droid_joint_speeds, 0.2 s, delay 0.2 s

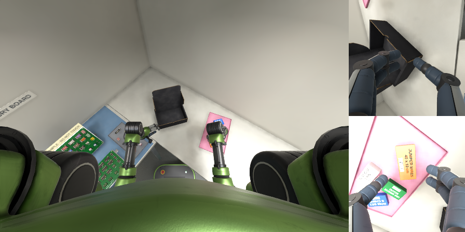R joints 0 -20 115 -38 -84 -105, 349 -289 96, -1 0 -100, -26 96 0, 67, tips 0 -43 145, 12 41 147, -12 41 146. L joints -1 -20 116 4 -93 -51, 397 131 120, 44 -56 -71, -43 56 -71, 22, tips 0 20 145, 12 -19 147, -12 -20 147. Torso joints 812. Base. Head 0 63. Camera 94 0 938, 45 0 -89, 0 -100 0

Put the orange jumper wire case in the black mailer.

[0.00, 0.05, -0.52, -0.05, 0.36, 0.29, 0.48, 0.000, 0.007, 0.000, 0.000, -0.007, 0.000, 0.000, 0.000, 0.000, 0.00, 0.00, 0.00, 0.00, 0.00, 0.00, 0.82, 0.000, 0.000, 0.000, 0.000, 0.000, 0.000, 0.000, 0.000, 0.000, 0.000, 0.000, 0.000, 0.00, 0.00, 0.00]
